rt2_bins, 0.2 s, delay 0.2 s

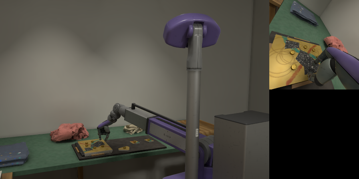R 751 233 71, -1 -1 -100, 69 72 -1, 7, tips 15 29 122, 15 66 123, 6 36 86, -8 31 78, -18 32 70. Base. Camera -836 872 601, 87 -48 -12, -48 -88 0

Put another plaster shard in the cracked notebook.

0 124 92 128 128 128 134 236 128 128 128 128 128 128 128 128 128 128 128 128 128 128 128 128 128 128
